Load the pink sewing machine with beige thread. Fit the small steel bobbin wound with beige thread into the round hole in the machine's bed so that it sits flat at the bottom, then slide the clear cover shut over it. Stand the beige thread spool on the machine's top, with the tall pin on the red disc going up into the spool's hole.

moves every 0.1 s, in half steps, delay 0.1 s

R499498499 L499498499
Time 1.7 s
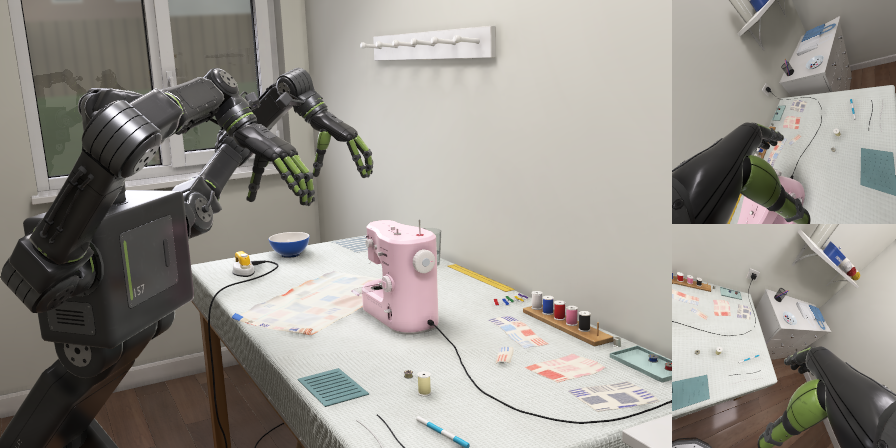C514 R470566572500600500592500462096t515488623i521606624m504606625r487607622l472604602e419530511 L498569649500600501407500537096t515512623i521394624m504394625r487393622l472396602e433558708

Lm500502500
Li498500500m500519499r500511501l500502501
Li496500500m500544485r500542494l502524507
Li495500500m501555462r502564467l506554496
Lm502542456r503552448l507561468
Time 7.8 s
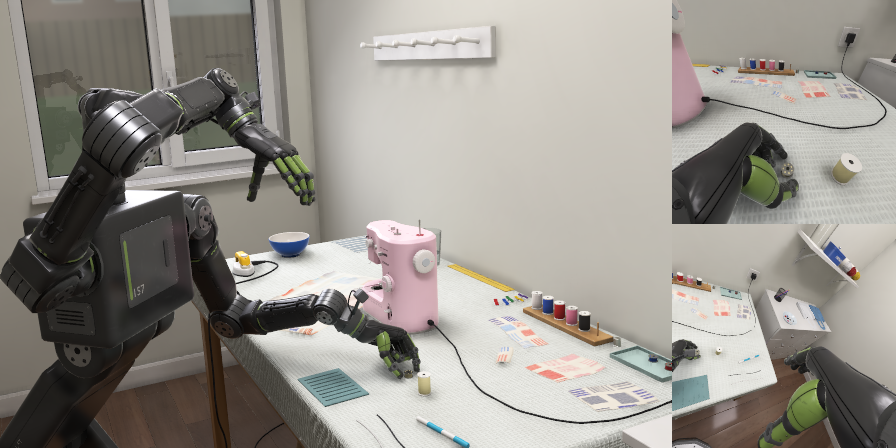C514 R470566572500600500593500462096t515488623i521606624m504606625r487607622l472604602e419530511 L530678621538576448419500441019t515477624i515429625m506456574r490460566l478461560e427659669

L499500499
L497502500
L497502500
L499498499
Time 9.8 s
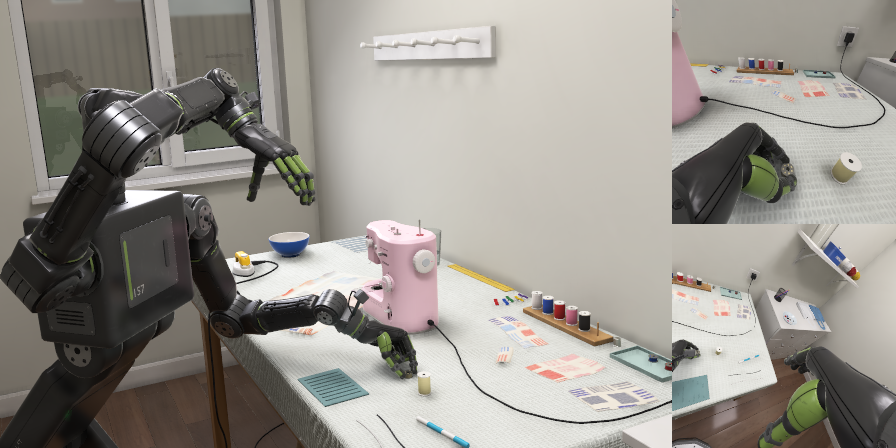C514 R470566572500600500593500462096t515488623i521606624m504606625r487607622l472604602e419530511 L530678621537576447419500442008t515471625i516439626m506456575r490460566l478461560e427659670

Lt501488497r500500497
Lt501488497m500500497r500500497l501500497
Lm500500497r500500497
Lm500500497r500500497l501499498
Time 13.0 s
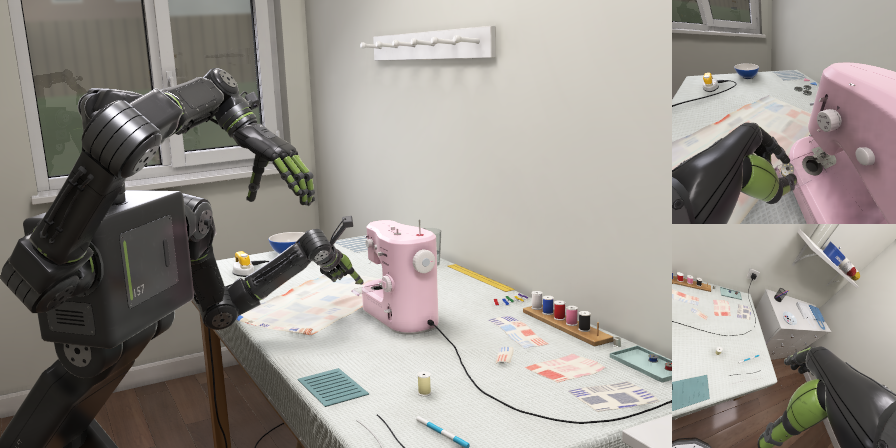C514 R470566572500600500593500462096t515488623i521606624m504606625r487607622l472604602e419530511 L507655719562576519529500404007t515470624i516440625m507455563r490458556l478458551e417656678

L518502505
hold
L499498499
hold
hold
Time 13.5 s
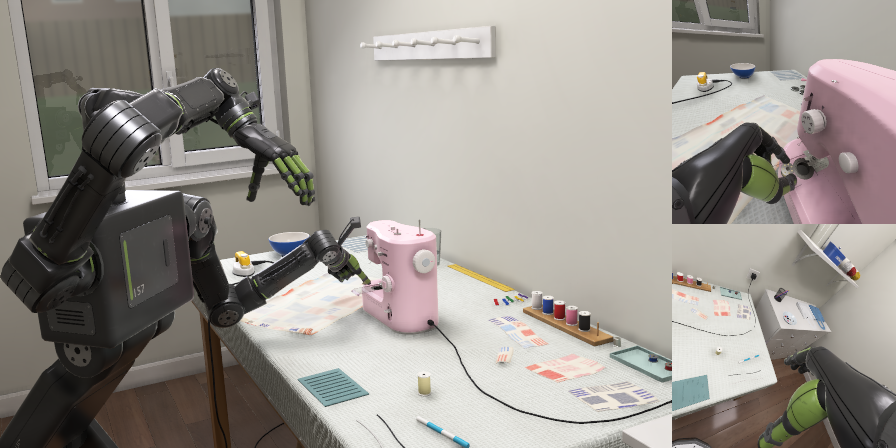C514 R470566572500600500593500462096t515488623i521606624m504606625r487607622l472604602e419530511 L511656721562576519529500404007t515470624i516440625m507455563r490458556l478458551e420655679

hold
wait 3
L507504505
L517510509
L519512512
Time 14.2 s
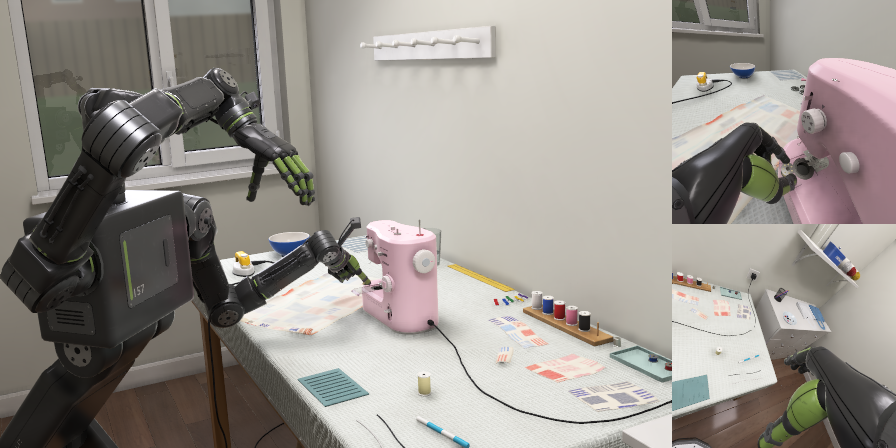C514 R470566572500600500592500462096t515488623i521606624m504606625r487607622l472604602e419530511 L512657721562576519529500404007t515470624i516440625m507455563r490458556l478458551e421655679

L518510511
L515506508
L511502506
L508500503t502489497r500499500
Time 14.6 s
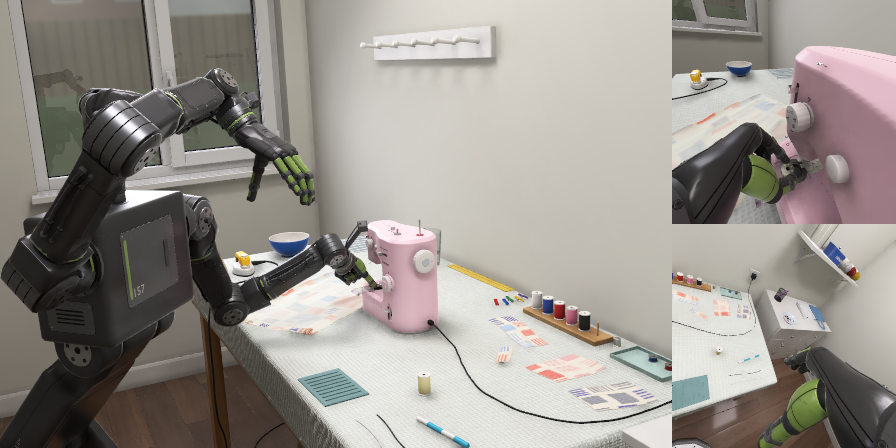C514 R470566572500600500593500462096t515488623i521606624m504606625r487607622l472604602e419530511 L516660724562576519529500404007t515470624i516440625m507455563r490458556l478458551e424654679

L507500502
L507500502
L506502500
L503502500
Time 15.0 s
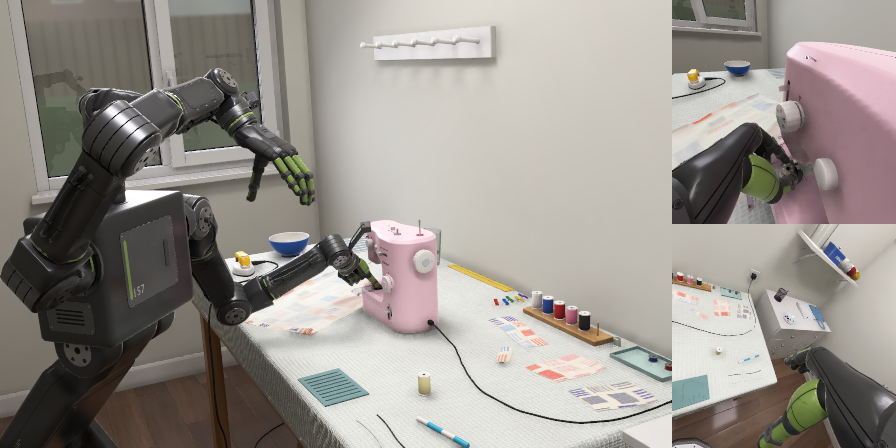C514 R470566572500600500593500462096t515488623i521606624m504606625r487607622l472604602e419530511 L518660725562576519529500404007t516469624i516440625m507455563r490457556l478458551e425654679

L501502501
L500502500
L501502499
L500502497
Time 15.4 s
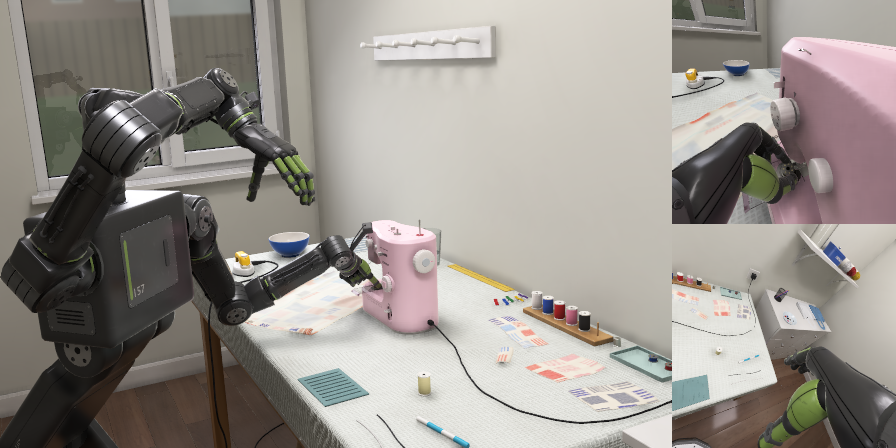C514 R470566572500600500593500462096t515488623i521606624m504606625r487607622l472604602e419530511 L519661725562576519529500404007t517469624i516440625m507455563r490457556l478458551e426654679

L499502499
hold
hold
Lt500495499i501505499
Lt499500500i500501500
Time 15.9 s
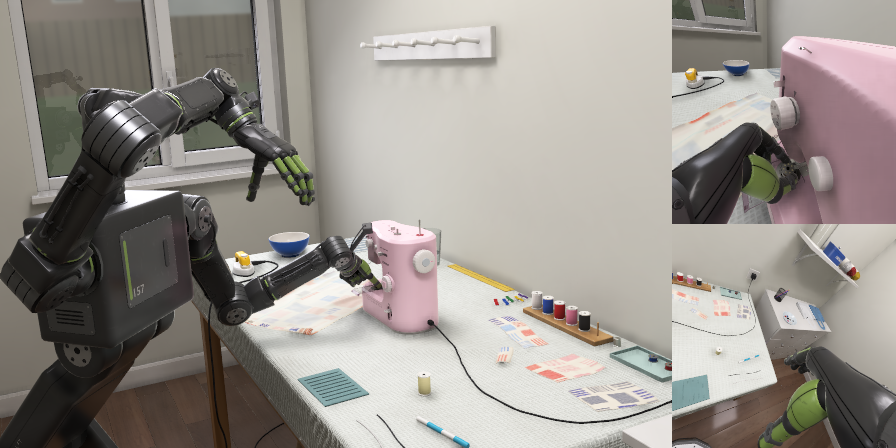C514 R470566572500600500592500462096t515488623i521606624m504606625r487607622l472604602e419530511 L519661725562576519529500404007t517469624i516440625m507455563r490457556l478458551e426654679

Lt500502500i500498500
Lt500504500i500496500
Lt499507500i499491500m500500502r500501502l500501501
Lt498507500i499490500m500503504r500500504l501502505
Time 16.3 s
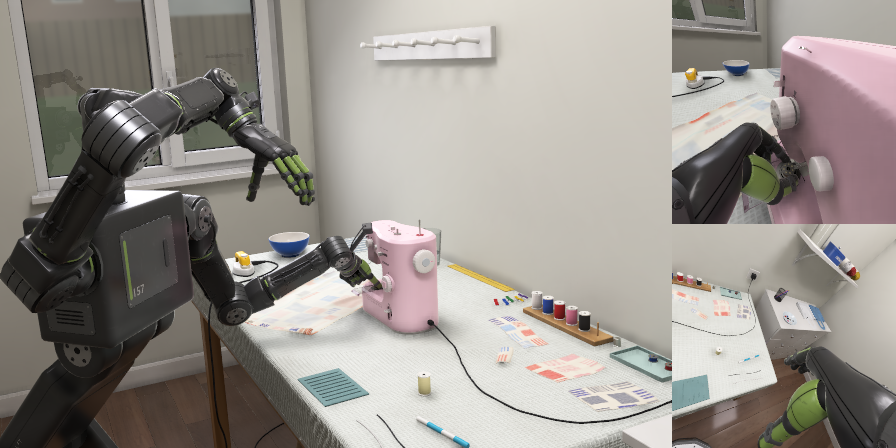C514 R470566572500600500592500462096t515488623i521606624m504606625r487607622l472604602e419530511 L519661725562576519529500404011t518472624i517438625m507455563r490457556l478458551e426654679

Lt497507500i498491500m500502507r500501504l500501504
Lt497508500i498491500m500501507r500503504l501502504
L493496495t496508501m500500506r500502504l500501504
L485490492t496509501i498491501m500499504r500501505l501501504
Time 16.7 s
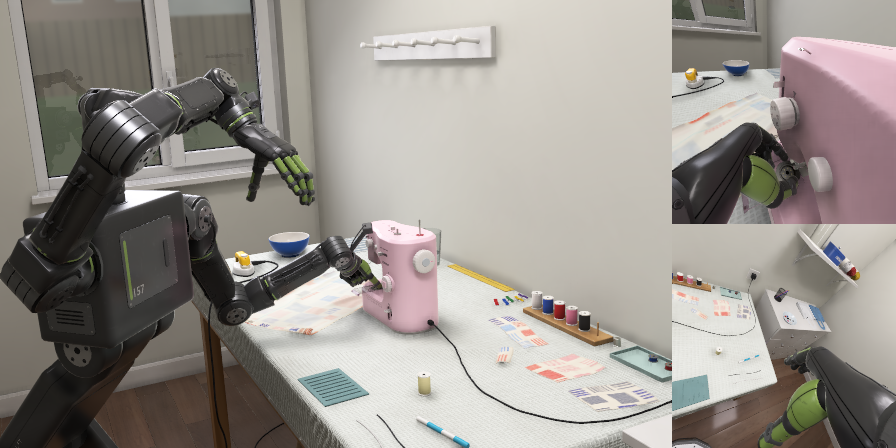C514 R470566572500600500593500462096t515488623i521606624m504606625r487607622l472604602e419530511 L519661725562576519529501404014t517474623i516432624m507457570r490460561l478461556e426654679

L471488483t498500500i499499500m500499503e479502503
L453486475t500491499i501508499m500499500r500500501l500499500
L443488471t502485498i502514498m500500497r500500497l501499498
L440492471i502512498
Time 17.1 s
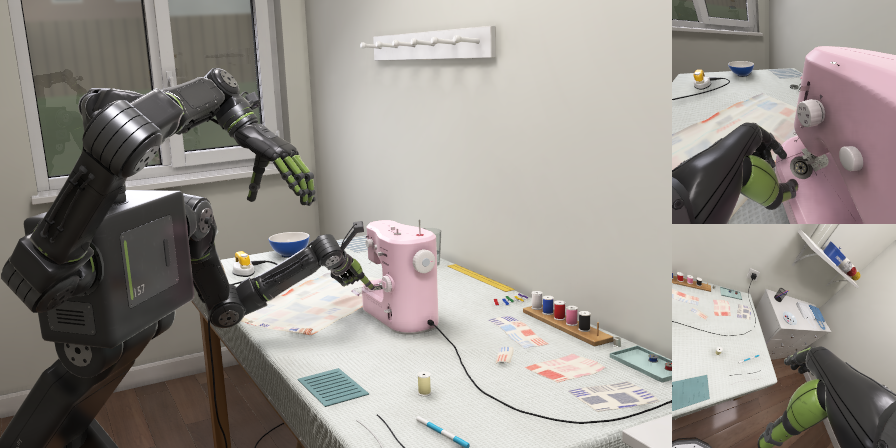C514 R470566572500600500593500462096t515488623i521606624m504606625r487607622l472604602e419530511 L511659721562576519529500404016t515474624i515431624m507456573r490460565l479461558e421655679

L447496475t500502501i500498501m500500502r500500502l500500502
L454502480t499508502i499493502m500500502r500500502l500500502
L467512484r500500502e466504493
L482520492m499500502r500500501l500500501e476502495
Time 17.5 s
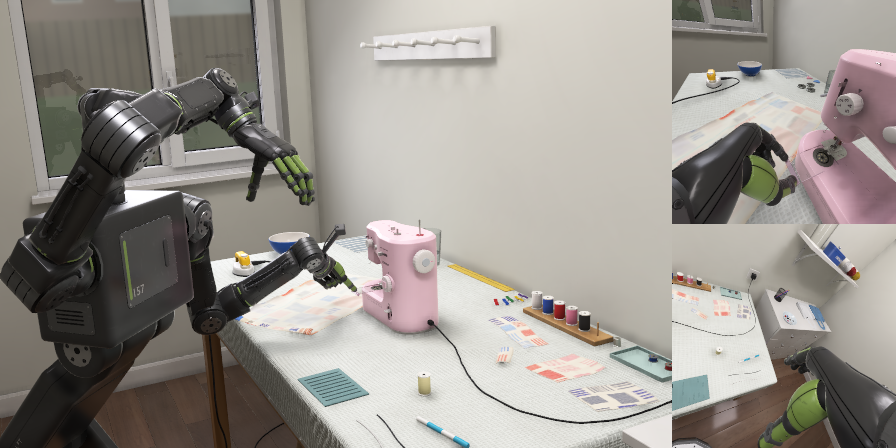C514 R470566572500600500593500462096t515488623i521606624m504606625r487607622l472604602e419530511 L500660716562576519529500404014t515473624i515432625m507457573r490460565l479461559e410658675

L494518497e489502494
L499508499e497500497
hold
hold
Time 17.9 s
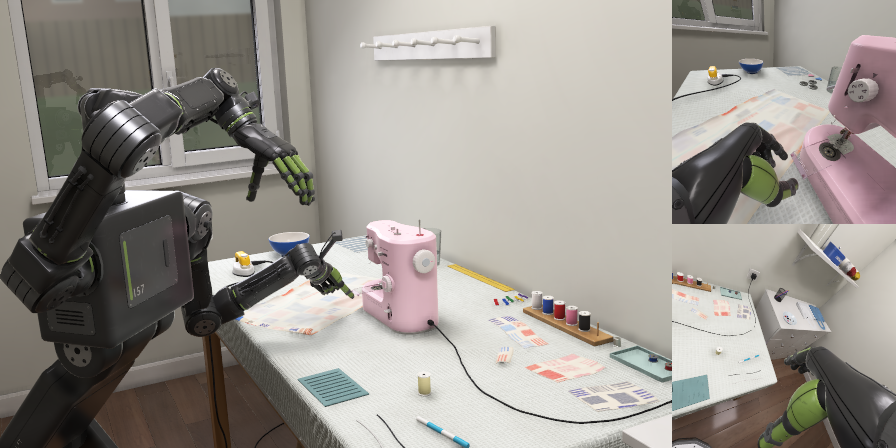C514 R470566572500600500593500462096t515488623i521606624m504606625r487607622l472604602e419530511 L499663716562576519529500404017t514476625i515431625m506457575r490460566l479461560e407658674

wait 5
L511496503t501493500i500505500
L521496508
L524496508i500505500
L524498508t500497499i500503499
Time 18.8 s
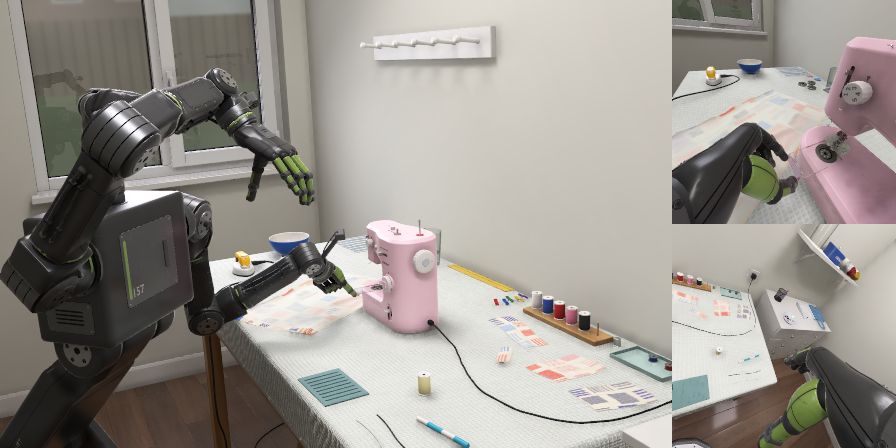C514 R470566572500600500593500462096t515488623i521606624m504606625r487607622l472604602e419530511 L502662717562576519529500404011t515471625i515434626m506457575r490460566l479461560e409658675

L525498510t500493498i501507498m500500498r500500498l500500498
L522498509t500489497i501511497m500500497r500500497l501500497
L520496507m500500497r500500497
L515496505m500500497r500500497l501499497
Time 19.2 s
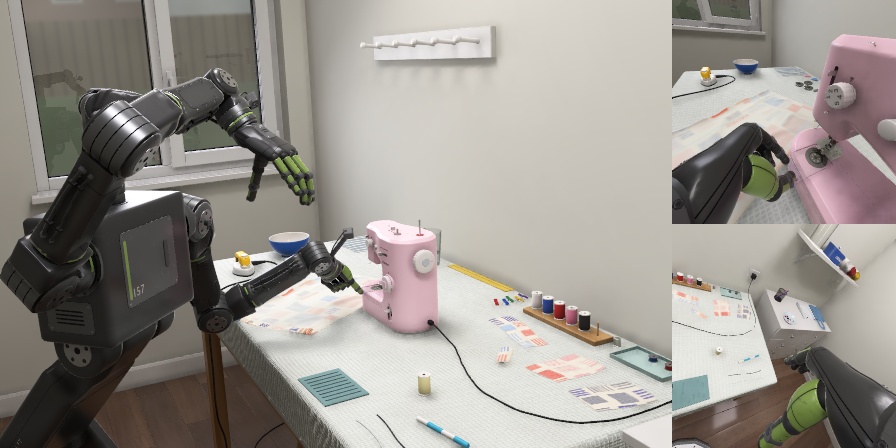C514 R470566572500600500593500462096t515488623i521606624m504606625r487607622l472604602e419530511 L507662719562576519529500404000t515463623i516441624m506457573r490460564l479461558e414657676

L511496503t500509502i499491503m500500502r500500502l500500502
L510496502i498490503r500500502l500500502
L508496503m500500502l500501503
L508496503i499494501m500500501r500500502
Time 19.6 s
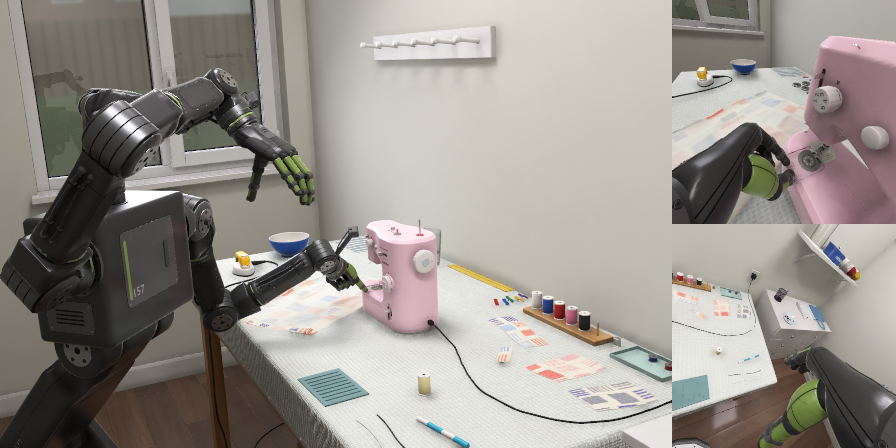C514 R470566572500600500593500462096t515488623i521606624m504606625r487607622l472604602e419530511 L510662720562576519529500404002t515465623i516441625m506457573r490460564l479461558e417657676

hold
L503500500i499495501m500500501
hold
hold
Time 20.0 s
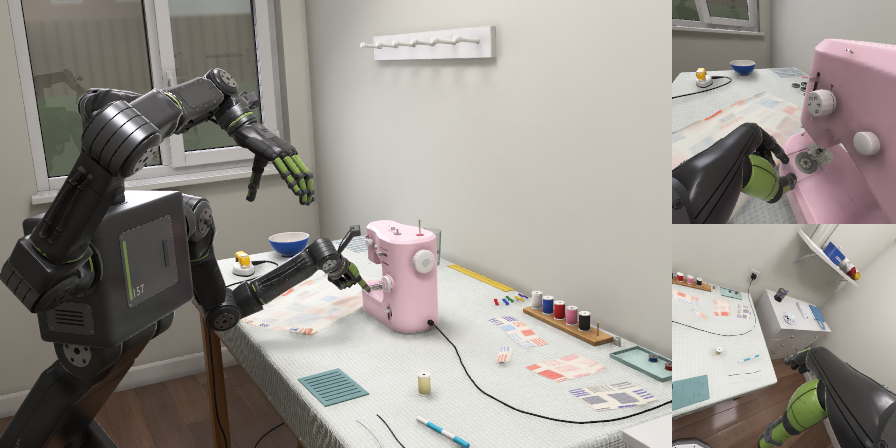C514 R470566572500600500593500462096t515488623i521606624m504606625r487607622l472604602e419530511 L511661721562576519529500404006t516469624i515438625m506457574r490460566l479461559e419656677

L494488497e500494508
L483474494
L460468483500500500500i500501500
L439470469t499507500i500496499
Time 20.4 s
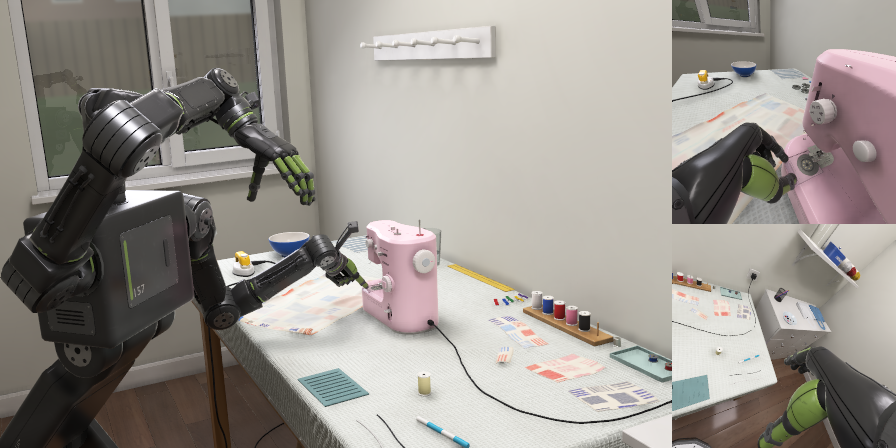C514 R470566573500600500593500462096t515488623i521606624m504606625r487607622l472604602e419530511 L509658720562576519529500404008t516469624i515435626m506456575r490460566l479461559e418656678

L435470456t499517500i500486499e455506490
L444472442500504500500e458506490
L473482427500516503500i500490500e474506489
L502492414500524503500e491506490
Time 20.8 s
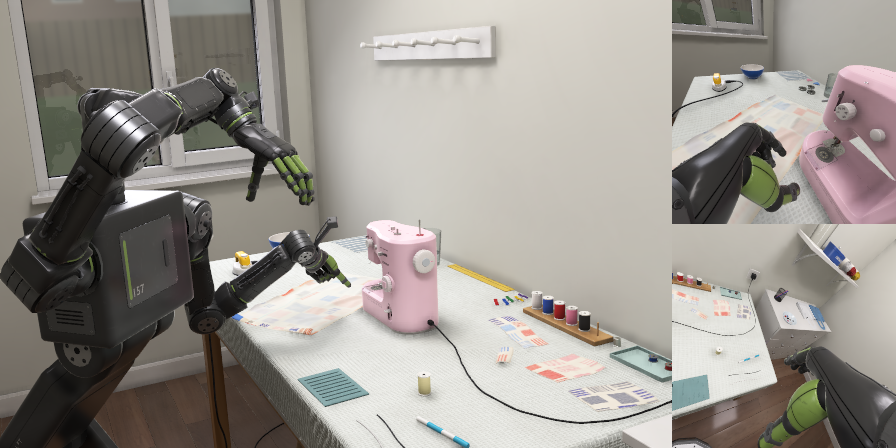C514 R470566572500600500592500462096t515488623i521606624m504606625r487607622l472604602e419530511 L496652709562576518527500404029t515483624i515422625m506457574r490460566l479461559e409657676

L523496403500528503500e506504492
L531498398500530503500e519504491
L533498397500530503500e526506490
L533498397500528503500e530506489
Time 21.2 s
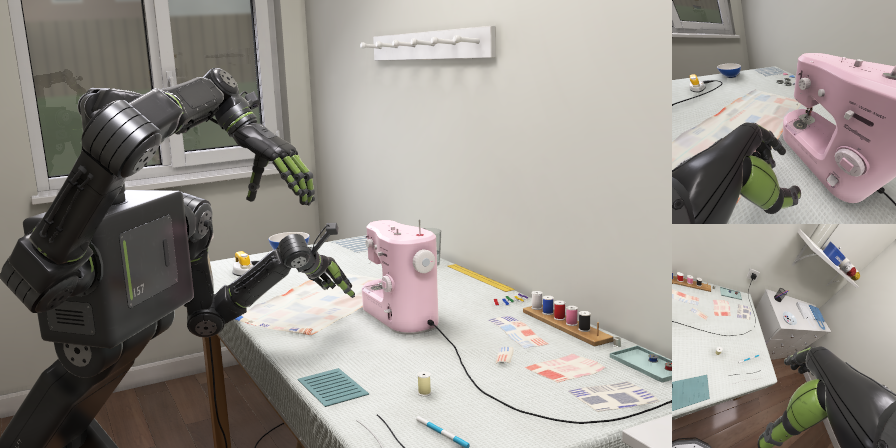C514 R470566572500600500592500462096t515488623i521606624m504606625r487607622l472604602e419530511 L501652688563578505506501400032t514486624i515421625m506457574r490460566l479461559e409659673

L533498399500528503500e535506485
L533500399500530503500e536506483
L534500398499530501500e539506480
L534498398499528501500e543504476
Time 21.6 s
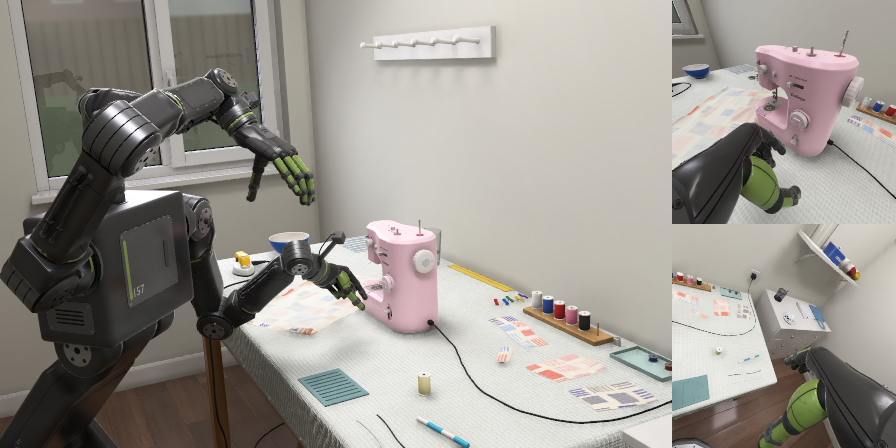C514 R470566572500600500592500462096t515488623i521606624m504606625r487607622l472604602e419530511 L509652665561579492484502401032t514486624i515421625m506457574r490460566l479461559e417660670

L533498397500528503500e545504475
L531500398500530503500e544504471
L533500399499530501500e544502468
L533498399499528501500e545500464
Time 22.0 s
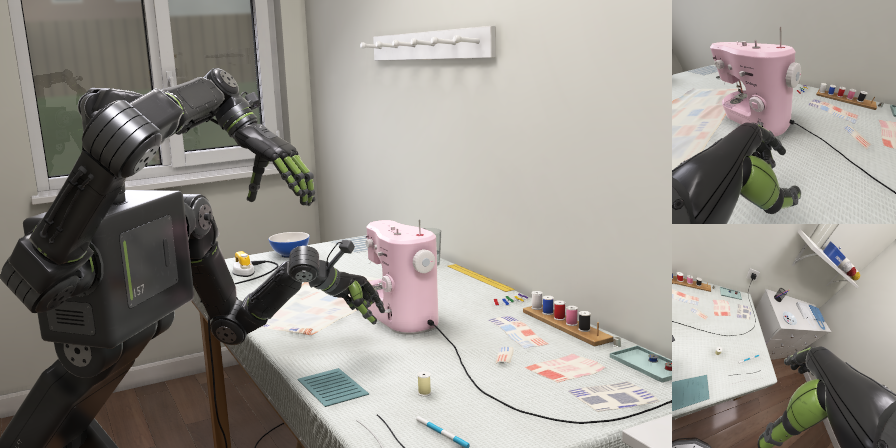C514 R470566572500600500592500462096t515488623i521606624m504606625r487607622l472604602e419530511 L516653642556580479463501407032t514486624i515421625m506457574r490460566l479461559e427661664

L534498398500528503500e546498461
L534500398500530503500e543496461
L534510404499530501500e535496465
L535520411500530500500e528496471
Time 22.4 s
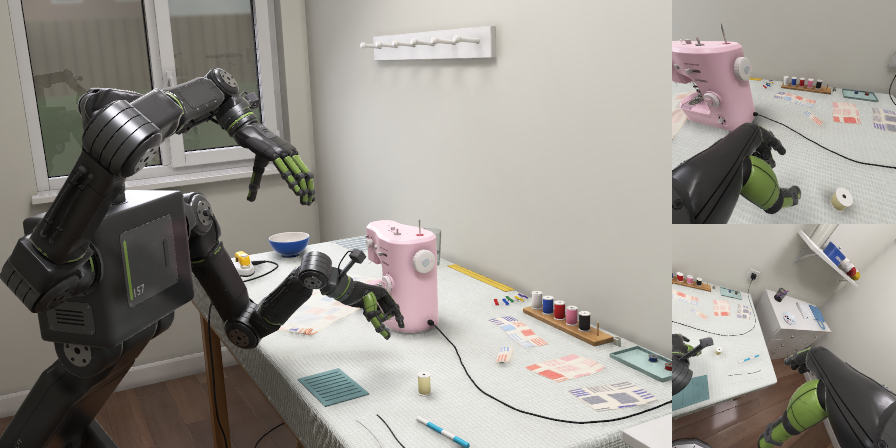C514 R470566572500600500592500462096t515488623i521606624m504606625r487607622l472604602e419530511 L524653620548581468444500417032t514486624i515421625m506457574r490460566l479461559e438660655

L537532425500528500500e519496480
L535540441499524501500e513496488
L526538460499518501500
L517530477499512501500
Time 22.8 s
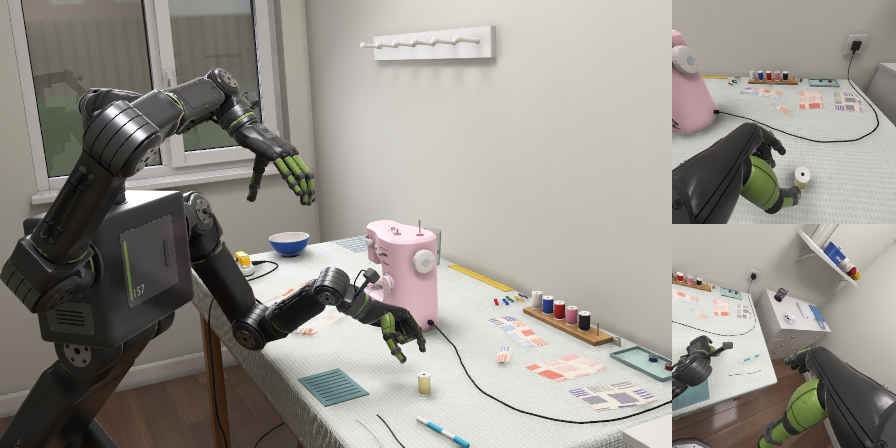C514 R470566572500600500592500462096t515488623i521606624m504606625r487607622l472604602e419530511 L532661604540582459429500429032t514486624i515421625m506457574r490460566l479461559e443659650

L507514490
L500502497
hold
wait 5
L504508496501502499500t501496500i500504500
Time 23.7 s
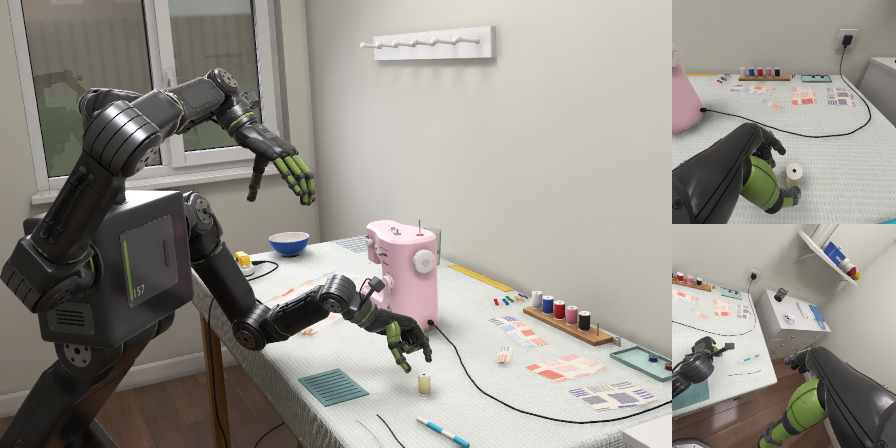C514 R470566572500600500593500462096t515488623i521606624m504606625r487607622l472604602e419530511 L534664602538582458427499432032t514486624i515421625m506457574r490460566l479461559e443659650

L512518492t501495500m500500499r500500499
L510522491t500497500m500500499r499500500
L506522492t500495500i500504500r500500499
L502520496501500499500t500501500i500500501m500500501r500500501
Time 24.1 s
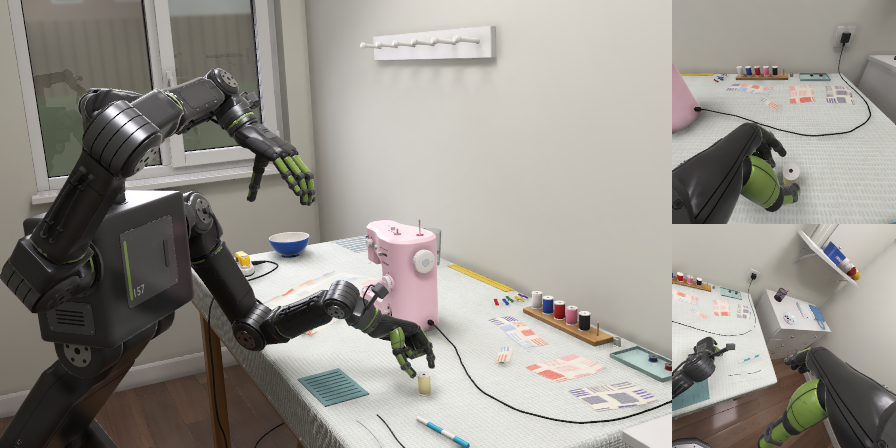C514 R470566572500600500593500462096t515488623i521606624m504606625r487607622l472604602e419530511 L536668601538582458426500433026t515482624i515424625m506457574r490460566l479461559e443659649

L500516497t500501500i500499500m500500501
L499508499i500499500
hold
hold
